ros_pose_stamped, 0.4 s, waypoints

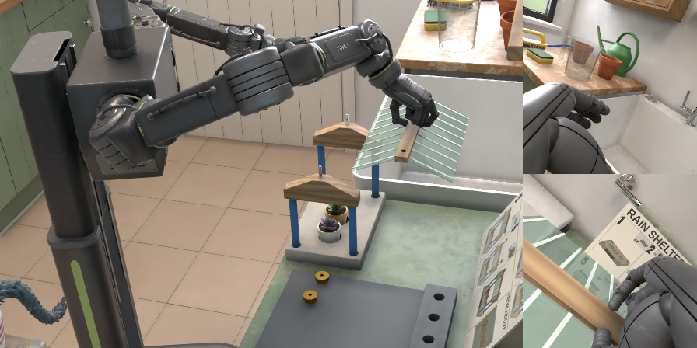R 613 -104 275, 0 0 -100, 94 -33 0, 11, tips 15 22 91, 15 54 92, 5 38 53, -9 35 47, -18 35 43. L 447 396 206, 70 -58 -43, -68 -73 -12, 81, tips 13 10 103, 18 -89 104, 3 -90 105, -11 -90 102, -24 -88 86. Base. Camera 385 -1449 1043, -5 84 -53, 100 0 -8
right_pose: {position: {x: 0.6131, y: -0.1036, z: 0.2750}, orientation: {x: -0.815, y: -0.580, z: -0.002, w: 0.001}}
right_gripper: {position: 0.0110}
right_thumb: {thumb_x: 0.0145, thumb_y: 0.0224, thumb_z: 0.0910}
right_index: {index_x: 0.0152, index_y: 0.0542, index_z: 0.0921}
right_middle: {middle_x: 0.0052, middle_y: 0.0378, middle_z: 0.0528}
right_ring: {ring_x: -0.0087, ring_y: 0.0351, ring_z: 0.0470}
right_little: {little_x: -0.0183, little_y: 0.0352, little_z: 0.0429}
left_pose: {position: {x: 0.4474, y: 0.3962, z: 0.2058}, orientation: {x: 0.774, y: -0.339, z: 0.515, w: 0.148}}
left_gripper: {position: 0.0806}
left_thumb: {thumb_x: 0.0126, thumb_y: 0.0103, thumb_z: 0.1033}
left_index: {index_x: 0.0177, index_y: -0.0890, index_z: 0.1043}
left_middle: {middle_x: 0.0033, middle_y: -0.0895, middle_z: 0.1052}
left_ring: {ring_x: -0.0105, ring_y: -0.0901, ring_z: 0.1021}
left_little: {little_x: -0.0236, little_y: -0.0879, little_z: 0.0857}
base: {forward: 0.0000, left: 0.0000, turn_left: 0.000}

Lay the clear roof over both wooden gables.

right_pose: {position: {x: 0.4925, y: -0.0617, z: 0.3015}, orientation: {x: -0.816, y: -0.577, z: 0.000, w: 0.001}}
right_gripper: {position: 0.0000}
right_thumb: {thumb_x: 0.0151, thumb_y: 0.0324, thumb_z: 0.0867}
right_index: {index_x: 0.0166, index_y: 0.0440, index_z: 0.0873}
right_middle: {middle_x: 0.0052, middle_y: 0.0373, middle_z: 0.0531}
right_ring: {ring_x: -0.0088, ring_y: 0.0352, ring_z: 0.0468}
right_little: {little_x: -0.0179, little_y: 0.0348, little_z: 0.0428}
left_pose: {position: {x: 0.4469, y: 0.3964, z: 0.2059}, orientation: {x: 0.773, y: -0.339, z: 0.515, w: 0.147}}
